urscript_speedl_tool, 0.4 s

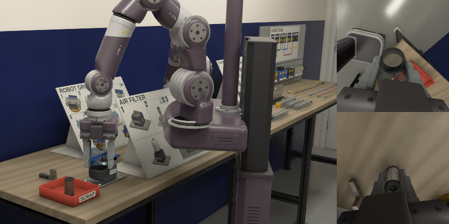R 26 567 2316, 1 100 -1, 99 -1 14, 29. L -178 434 1303, 0 100 -1, -100 1 5, 53. Base. Camera 595, 1 21 98, 100 -3 0

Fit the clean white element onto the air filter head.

speedl(in_tool([-0.004, -0.004, -0.050, 0.00, 0.00, -0.02]), a=5) # right
rq_move(204) # right
speedl(in_tool([0.000, 0.000, 0.000, 0.00, 0.00, 0.00]), a=5) # left
rq_move(128) # left
set_base([0.000, 0.000, 0.000])
